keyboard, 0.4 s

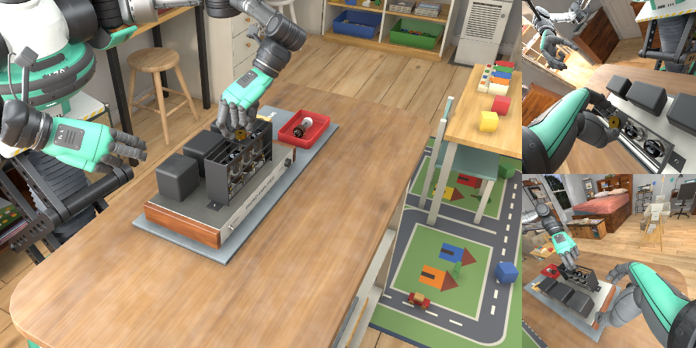R -252 469 702, 24 70 67, 94 0 -33, 65, tips 15 7 124, 24 87 125, 6 87 125, -10 40 66, -22 39 60. L -48 540 878, 0 100 0, 85 0 52, 31, tips 15 -24 124, 23 -70 126, 6 -70 126, -10 -40 65, -22 -39 58. Base. Camera 738, 0 60 80, 100 0 0

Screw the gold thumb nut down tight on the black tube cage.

L> d1 f3 q42 l1 ring 0 0 1
